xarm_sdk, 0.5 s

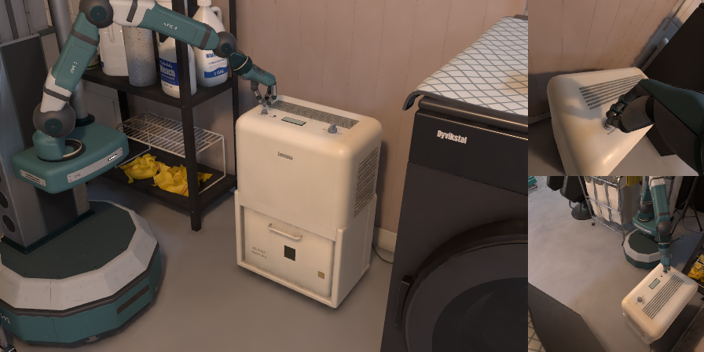R 450 489 672, -14 20 -97, 86 51 -2, 0, tips 14 42 123, 22 51 125, 4 52 125. Camera 1381 -863 1366, -49 71 -51, 83 56 0
arm.set_servo_cartesian([450.0, 489.4, 672.1, -178.8, -13.9, 120.6])
arm.set_gripper_position(0)
arm.move_thumb(14.2, 42.1, 123.4)
arm.move_index(22.0, 51.2, 125.5)
arm.move_middle(4.1, 51.7, 125.0)

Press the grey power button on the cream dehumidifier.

arm.set_servo_cartesian([448.9, 488.3, 654.2, -178.8, -14.0, 120.6])
arm.move_thumb(15.4, 44.6, 123.3)
arm.move_index(21.0, 48.4, 124.3)
arm.move_middle(3.6, 51.8, 124.8)
